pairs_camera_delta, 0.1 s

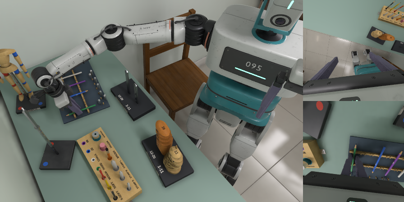R -333 42 1037, 23 49 84, -44 -72 54, 16. L 330 56 543, 0 60 80, -86 -41 31, 128. Base. Camera 884, 0 -60 -80

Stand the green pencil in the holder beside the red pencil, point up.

R: position x=+1 y=+3 z=+4 rotation rx=-0.1 ry=+0.0 rz=+0.0 | L: position x=+0 y=+0 z=+0 | base forward=+0 left=+0 turn_left=+0.0
